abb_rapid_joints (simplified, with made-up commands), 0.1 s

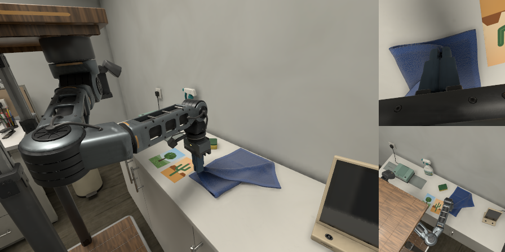R joints 110 81 -97 122 78 -89 14, 561 -352 74, 0 -1 -100, 3 100 -1, 4. Torso joints 231. Camera 245 -777 471, 52 76 -39, 80 -60 -9
MoveAbsJ [110.3,80.8,-96.8,121.5,78.3,-89.3,13.7], v10, fine, tool0;
g_MoveTo 4.4;
Set_torso [231.2];

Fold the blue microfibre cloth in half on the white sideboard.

MoveAbsJ [110.0,77.7,-100.8,123.0,73.5,-88.2,16.4], v300, fine, tool0;
g_MoveTo 5.4;
